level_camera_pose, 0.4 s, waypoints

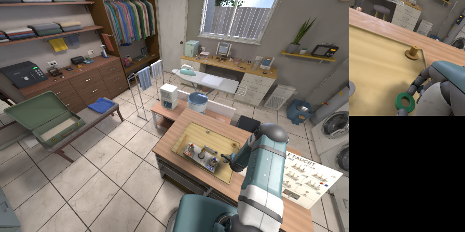R 426 922 412, -19 95 24, 80 0 61, 15, tips 17 25 107, 17 66 108, 7 44 64. Base. Camera 941, 0 72 70, 100 0 0
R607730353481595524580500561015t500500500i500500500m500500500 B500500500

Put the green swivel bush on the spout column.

R591713354479595522572500570013t499500499i501495498m500501502
